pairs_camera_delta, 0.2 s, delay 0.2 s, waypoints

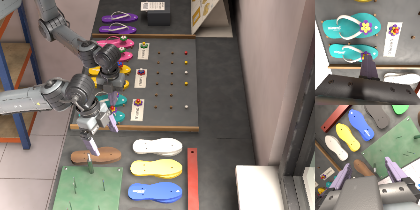R -166 108 1454, 26 74 63, -49 66 -57, 94. L -166 -16 1749, 2 73 68, 98 13 -17, 0. Base. Camera 2080, -1 -73 -69

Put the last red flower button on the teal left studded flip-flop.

R: position x=+0 y=+0 z=+0 | L: position x=+47 y=-46 z=+44 rotation rx=+0.2 ry=+0.1 rz=+0.2 grip=+27 | base forward=+0 left=+0 turn_left=+0.0
